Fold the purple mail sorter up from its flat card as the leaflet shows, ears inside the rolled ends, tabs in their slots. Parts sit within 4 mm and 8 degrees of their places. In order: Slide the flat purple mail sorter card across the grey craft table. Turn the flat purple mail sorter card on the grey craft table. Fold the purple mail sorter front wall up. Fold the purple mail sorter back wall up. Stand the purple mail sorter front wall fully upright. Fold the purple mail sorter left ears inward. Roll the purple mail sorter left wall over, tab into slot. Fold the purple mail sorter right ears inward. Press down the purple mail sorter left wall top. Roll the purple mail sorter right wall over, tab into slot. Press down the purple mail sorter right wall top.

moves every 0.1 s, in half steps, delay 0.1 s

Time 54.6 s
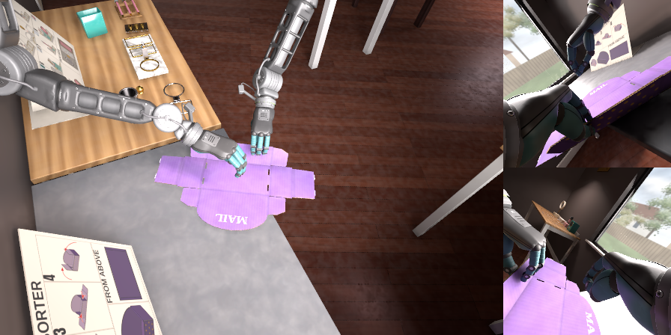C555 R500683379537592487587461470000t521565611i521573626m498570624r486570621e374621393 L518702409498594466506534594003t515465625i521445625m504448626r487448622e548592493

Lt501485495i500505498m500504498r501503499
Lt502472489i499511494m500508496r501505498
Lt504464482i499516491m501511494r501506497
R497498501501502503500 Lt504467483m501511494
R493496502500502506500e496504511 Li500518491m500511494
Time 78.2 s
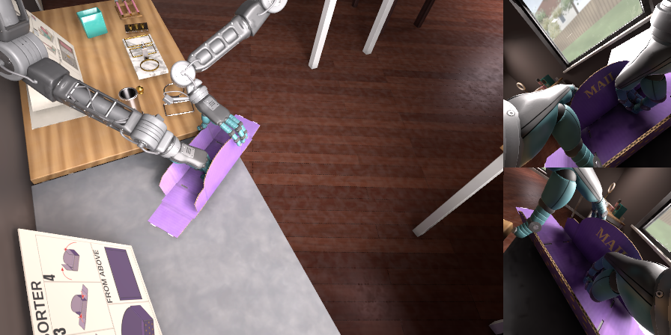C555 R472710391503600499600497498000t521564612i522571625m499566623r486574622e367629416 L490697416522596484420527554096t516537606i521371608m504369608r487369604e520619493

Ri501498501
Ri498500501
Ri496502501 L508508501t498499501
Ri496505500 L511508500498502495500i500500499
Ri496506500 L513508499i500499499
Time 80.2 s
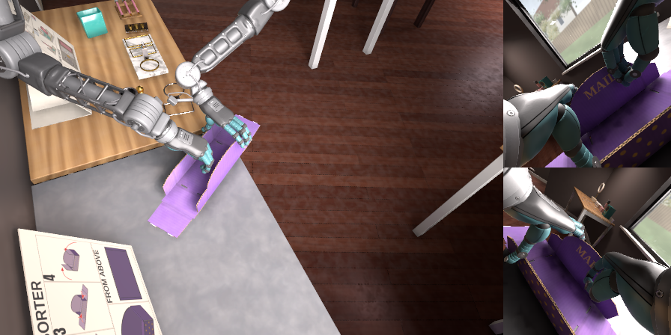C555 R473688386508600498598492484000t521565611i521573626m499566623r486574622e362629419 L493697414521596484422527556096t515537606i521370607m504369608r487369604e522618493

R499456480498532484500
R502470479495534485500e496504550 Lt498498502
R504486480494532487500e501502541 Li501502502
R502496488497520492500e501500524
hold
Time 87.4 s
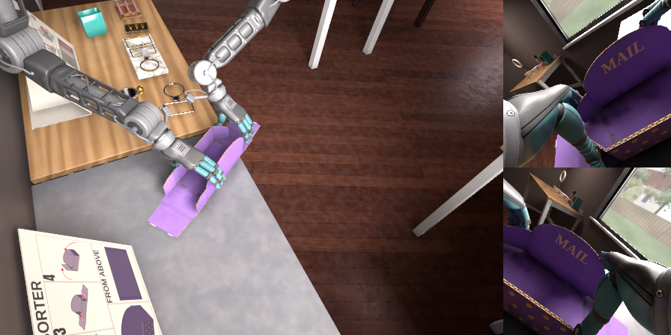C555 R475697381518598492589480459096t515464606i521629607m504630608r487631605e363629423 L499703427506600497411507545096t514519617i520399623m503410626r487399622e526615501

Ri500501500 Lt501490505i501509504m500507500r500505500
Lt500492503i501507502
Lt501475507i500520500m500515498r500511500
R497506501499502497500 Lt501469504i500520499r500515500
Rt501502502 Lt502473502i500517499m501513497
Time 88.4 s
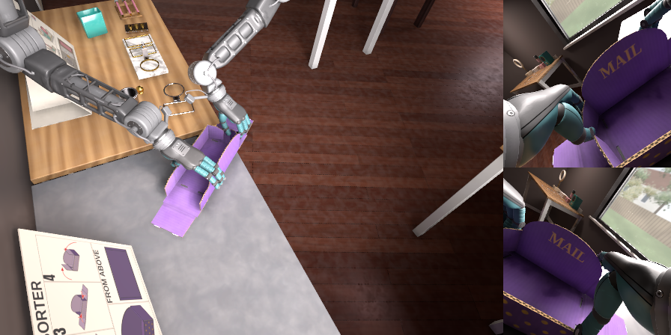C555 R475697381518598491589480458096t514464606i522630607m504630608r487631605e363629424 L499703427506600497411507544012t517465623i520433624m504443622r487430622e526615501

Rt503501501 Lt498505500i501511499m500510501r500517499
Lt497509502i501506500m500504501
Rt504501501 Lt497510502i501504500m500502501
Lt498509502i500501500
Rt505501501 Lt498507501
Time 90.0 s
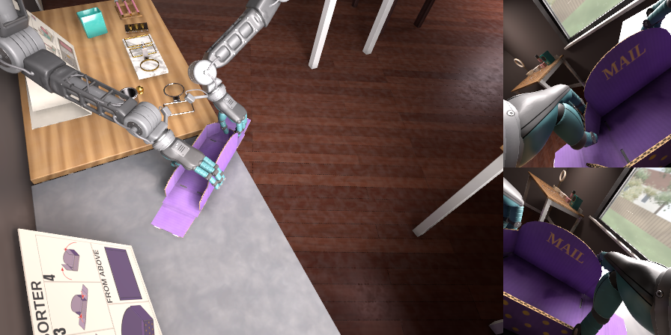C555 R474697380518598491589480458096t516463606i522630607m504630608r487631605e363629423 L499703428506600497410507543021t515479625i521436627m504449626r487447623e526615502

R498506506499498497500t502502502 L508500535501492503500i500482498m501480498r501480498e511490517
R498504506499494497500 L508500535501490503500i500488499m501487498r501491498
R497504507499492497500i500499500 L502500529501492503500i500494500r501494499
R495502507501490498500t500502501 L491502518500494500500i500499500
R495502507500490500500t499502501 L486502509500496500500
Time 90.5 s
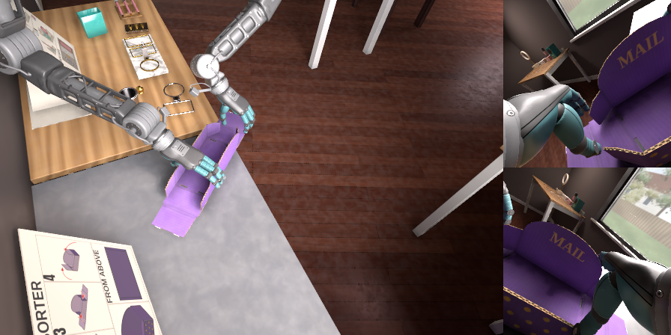C555 R474697381519598492590480462096t518464607i521630607m504630608r487631605e361629421 L501703437505600498407505537065t515493625i521412625m504414625r487415622e528613507

R495504502498490499500 L484500507500496500500
Rt498501501i500499501 L487500506
R497504501500496500500t498501500 L485500505500498500500
Rt497501500 L488500504500498500500
hold
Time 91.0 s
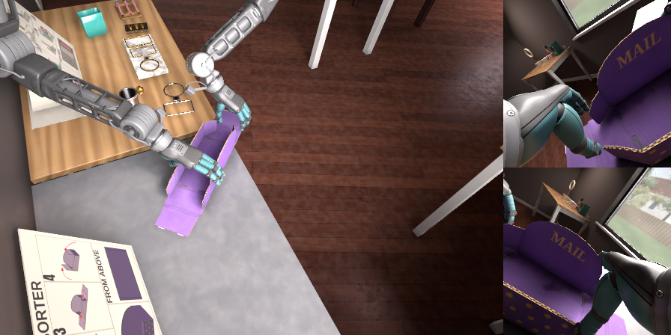C555 R473698382519598493592480468096t517464607i520630606m504630608r487631605e359628417 L497703439505600498406505534066t515494625i521413625m504413625r488412622e526615508

hold
Rt498501501i501498502
hold
R497504501 L496500505502496501500
R497506501i502498502 L490500509502492501500
R496508500 L484500507500492500500
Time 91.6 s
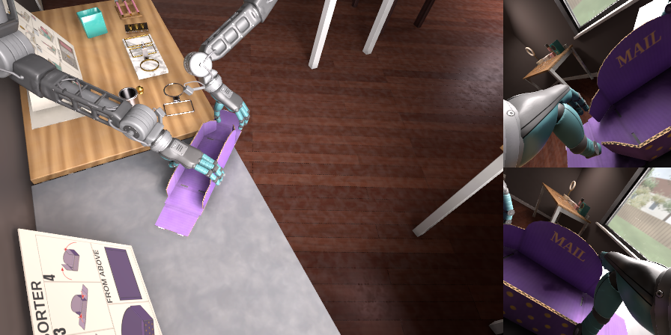C555 R473698382520598493592479468096t515464607i520630606m504630608r487631605e359628416 L496703439505600499405505531066t515494625i521413625m504413625r488412622e525615508

R495510502t499500500 L484500502498492499500
L487500499
R497510503
Ri501497503
R499506504t500501500
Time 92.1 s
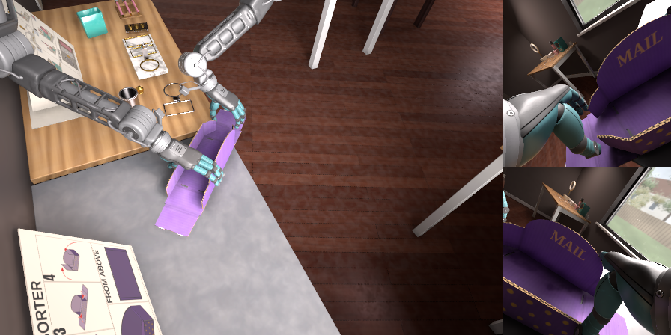C555 R473699382520598493592479468096t514464606i521631606m504630608r487631605e359628416 L493703440505600498404505527066t515494625i521413625m504413625r488412622e522617507

Rt501500500i501496503
L497500497
L491500484
Ri500497502 L490500477
L489500479502498501500
Rt501501501 L494500483e495504481
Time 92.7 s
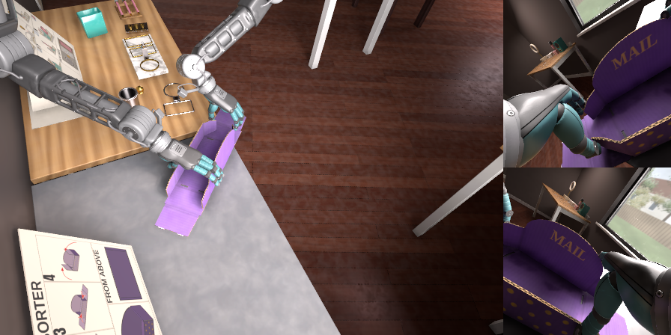C555 R473699382520598493592479468096t515464606i521629608m504630608r487631605e359628416 L491703436505600498404505527066t515494625i521413625m504413625r488412622e520619505

Ri501498501 L494500483500500500500
Ri501499501 L496500488
L496500494
hold
hold
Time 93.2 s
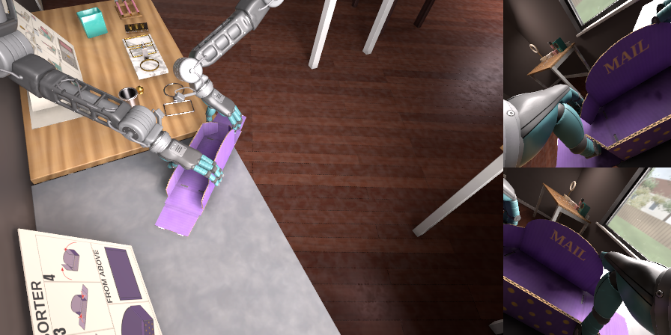C555 R473699382520598493592479468096t515464606i521630607m504630608r487631605e359628416 L490703433505600499404505526066t514494625i521412625m504413625r488412622e519619502

Li500501500
hold
Lt501500500m500512500r500511500
Rt501500500 Lt501487500i500508501m500504500r500506500
Lt502473497i500515499m500505499
Ri501499501 Lt503463493i500521498m500504499
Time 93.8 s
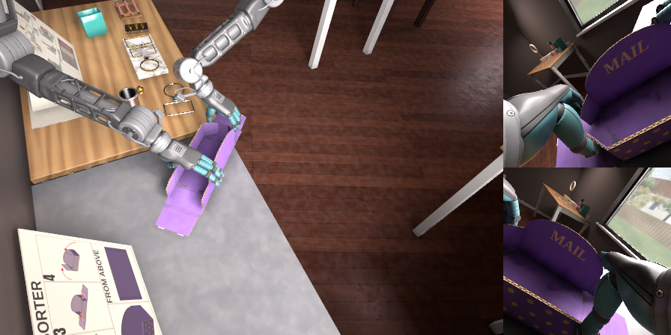C555 R473699382520598493592479468096t515464606i521630607m504630608r487631605e359628416 L490703433505600499404505527056t514488625i521415626m504419625r488419622e519619502

Lt503473493m500505499
L499500497t502479493i500519496m500514498r500507499
L498500495t501495499i500511498m500512499r500514500
Ri501498501 L496500494t500505503i500505500m500508500r500514500
L498500495t500509504i500501501m500502501r500511500
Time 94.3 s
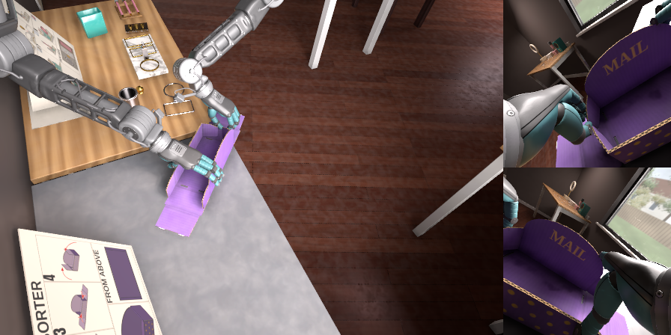C555 R473699382520598493592479468096t515464606i521630607m504630608r487631605e359628416 L490703433505600499404505526007t516457619i520436623m504433623r488428622e519620502

Lt500508503m500501501r500507500
Lt500514503i501492501m500493501r500495500
Ri501499502 Lt500513502i501491501m500492501r500488500
Lt500511502i501492501
Lt500507501i500496500
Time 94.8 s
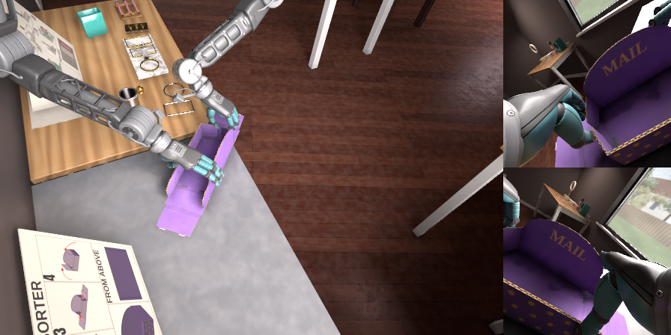C555 R473699382520598493592479468096t515464606i521631607m504630608r487631605e359628416 L490703432505600499404505526032t514475624i521429625m504427625r488426622e519620501

Rt500501500 Li500497500m500499500
Ri501497502 Lt501503500m500499500
Rt500501500
Rt500501501 Lt501494500i500508500m500508500r500515500
Lr499512500
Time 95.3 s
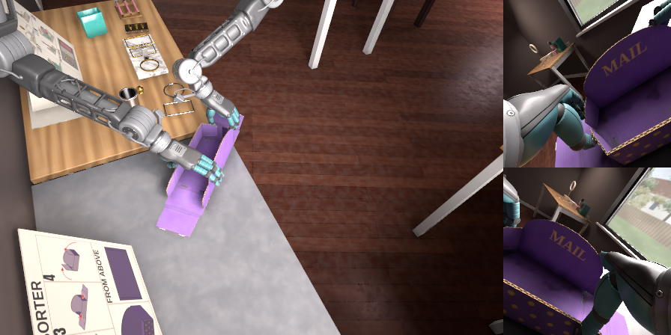C555 R473699382520598493592479468096t515463605i521630607m504630608r487631605e359628416 L490703432505600499404505526038t514479624i521426625m504426625r488424622e519620501

L498500499t501496500i500505500m500505500r500509500
L494500498t501503500i500498500m500496500r500495500
L492500499t501508500i500493500m500491500r500490500
L492500499t501508500i501493500r500490499
L494500500500498500500t501507500i501494500r500493499
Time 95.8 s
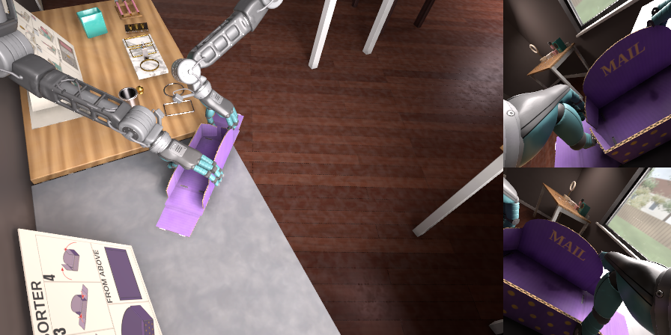C555 R473699382520598493592479468096t515464606i521629607m504630608r487631605e359628416 L489703432505600499404505526038t514479624i520427625m504426625r487428622e518620501

Rt501501501 L494500498i501496500
Ri500499501 Lr500498500
hold
Lt502501501
Lt502500501i501500500
Ri501498501
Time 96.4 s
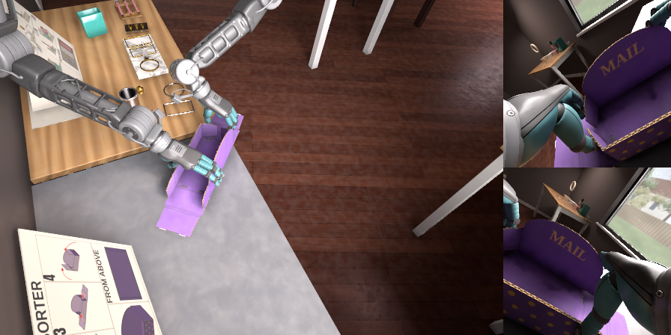C555 R473699382520598493592479468096t515464606i521630607m504630608r487631605e359628416 L488703432505600499403505526047t514485624i521422625m504424625r487423621e517621501

L494500483500506500500t501494499i500503500m500501500
L489500463500514500500t501489498i500505499m500502499
L486498454497518501500i500505500
Rt501500500 L488498454498516499500t502495500m500501500
L493498469500510500500t502501500i501500500
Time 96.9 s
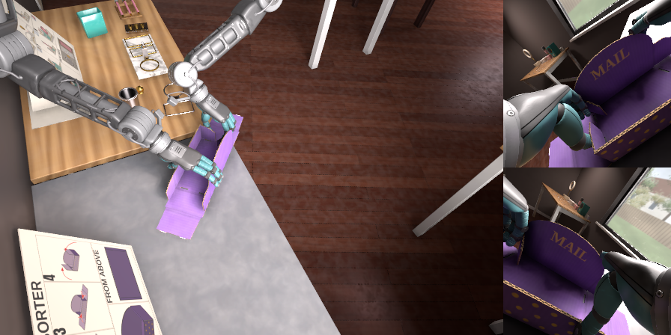C555 R473699381520598493592479468096t515464607i519630606m504630608r487631605e359628416 L486703426505600498406505534034t514476623i520428625m504426624r487423621e517621498

Ri504498502 L498498484t502503501i500498500m500499501
Ri504498502 Lt501504500i500497500
L500500494
Lt501503501i500496501m501499500
Rt500500501i503497503
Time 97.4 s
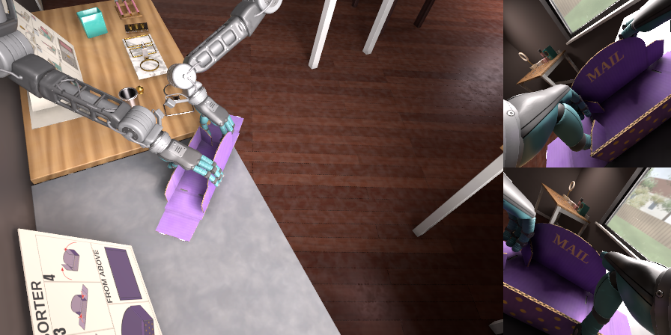C555 R473699382520598493592479467096t515463606i520631606m504630608r487631605e359628416 L485703423505600498407505537036t513478623i520428625m503425625r487423621e516621495

R500506504t500500501i504497503 L500500489500504500500t502503501
R502504505t500501500 L498500484500508500500
R504504506t499500500i503496504 L497500480500512500500e508496484
R504504506i503496504 L493498478500514500500
Rt502500500 L493498478502514501500
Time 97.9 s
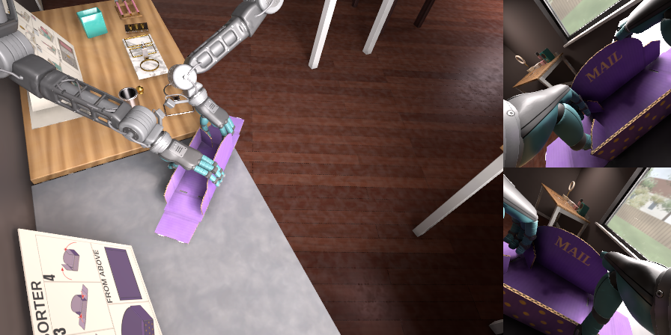C555 R474698381520598494592479467096t512463606i521631606m504630608r487631605e359628416 L485703421505600497409506542040t514480624i520425626m502425625r487423621e517621494

Ri503495504 L492498477502512501500
Rt503500499 L494498483500510500500
Rt503501500 L494498487m502499500
Rt503501500i503495504
hold
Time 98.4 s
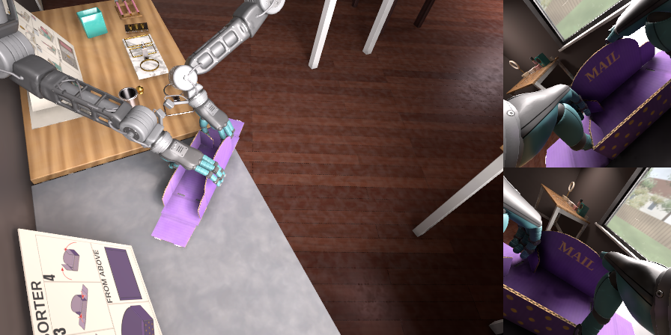C555 R474697381521598494592478467096t515463605i522630607m504630608r487631605e359628415 L485703419505600497412506546040t514480624i520425626m502425625r487423621e517620493

Lm501499500
Lt501503500i501498500m501497500r500498500
Ri502495504 Lt501507500i501494500m501493500r500495500
Rt502502502 L495498492t501510500i500491500m501490500r500492500
Lt501510500i500491499m501490500r500493500
Lt502508500i500492499m502492500
Lt503507500i501493499m502493500
Lt504506500i501493500m503494500
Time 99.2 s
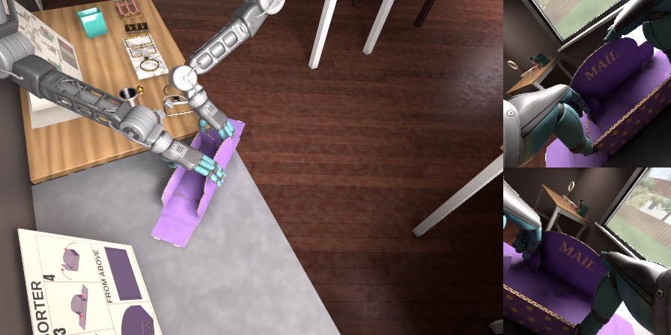C555 R474697381520598494592479467096t516463606i521630607m504630608r487631605e359628415 L484704419505600497412505547058t512490624i521418625m502417625r487415621e517620493

Rt501502501 Lt505504500i501494500m503495500
Li500495500m504496500
Ri502494503 Lt506501500
Ri502494504
Lt503498500i500500499m502499500
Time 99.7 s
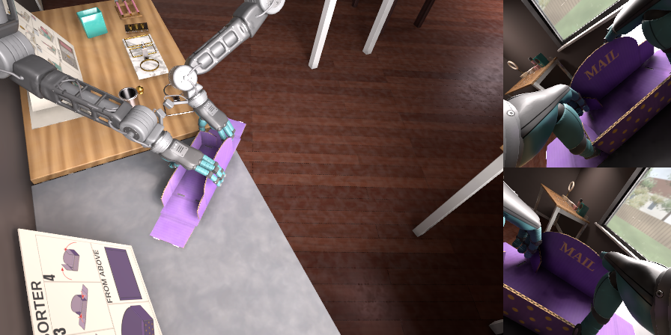C555 R474697381520598494592479467096t515463605i521629607m504630608r487631605e359628415 L485704419505600497412505547065t513494624i521413625m504414625r487414621e517620493

Ri502496503 L498480493t502492500i500504500m501502500
Ri502496503 L501458498t502487500i500507500m500504500
L505438508500500500500t503489500
Rt500501501i502497503 L509428521502498501500t503503500i500498500m500499500e532480517
L512430541501494498500t502509500e533478526
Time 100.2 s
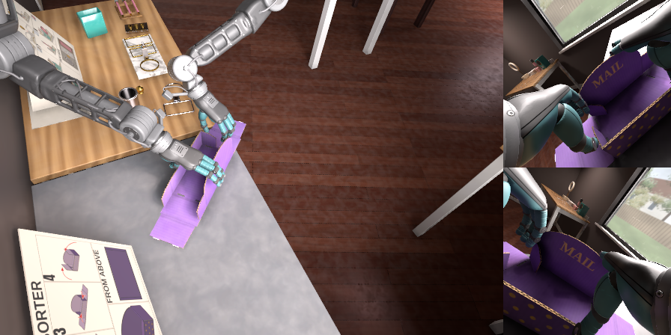C555 R474697381520598493592479468096t516464606i521628607m504630608r487631605e359628416 L485694420505600497412506547050t514483624i521420625m504417625r487414621e520619495

Ri501497503 L517440560498494493500t500508500
Ri501497503 L519462578495496490500m500499500
Rt500501500 L521484585495498490500
L514496563497500492500
hold
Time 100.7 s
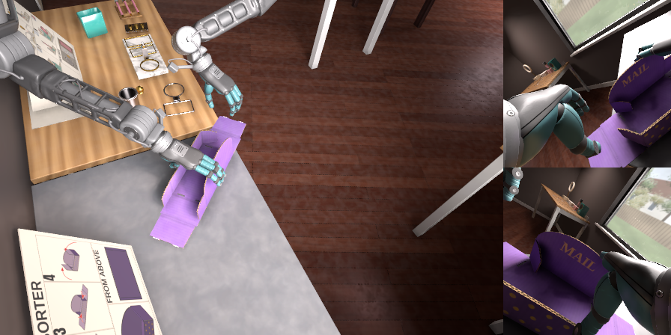C555 R474697381521598493592478468096t515464606i521630607m504630608r487631605e359628416 L490683437511599494411513544062t515492624i521415625m504415625r487414621e528613506

Rt500500501
Rt500500501
Rt499500500
Lt500501500i500498500m500499500
Lt500507501i500491501m500495501r500497501
Ri501495504 Lt500514500i500488501m500488501r500491501
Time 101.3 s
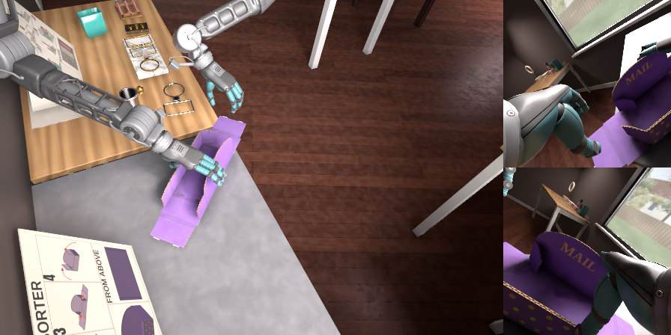C555 R474697381521598493592478468096t515463605i521630607m504630608r487631605e359628416 L491683438512599493411514544064t515493624i521414625m504414625r487414621e529612508

Lt500517499i500484499m500483500r500485501
Lt500513498i500491499m500485499r500483499
Rt500501500 L499500504i500493498
hold
Ri500495503
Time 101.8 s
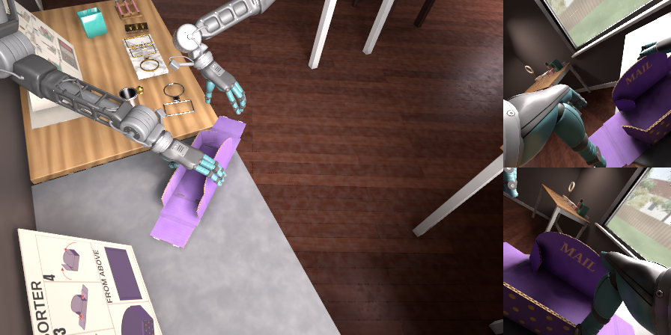C555 R474697381521598493592478468096t515463605i521630607m504630608r487631605e359628416 L491683438512599493411514544096t515512623i521396625m504395625r487394622e529612508

Lm500499500
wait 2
Ri501497503
Rt501500500
L496500499
L488500493497502503500
L480498486492504505500e492506505
Ri502496503 L471494480488508508500e484510513
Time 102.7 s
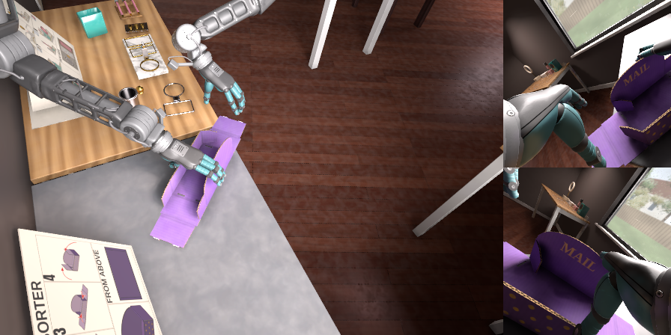C555 R474697381521598493592478468096t515463605i521630607m504630608r487631605e359628416 L489682437511599491412513545096t515512623i521397625m504394625r487394621e529612508

L465490474485510511500e480512518
L459486467482510512500e475514520
L456482464478512513500e469516524
Rt499500500i501497503 L453478460476514512500e464516531
L454470458474514511500e458514535
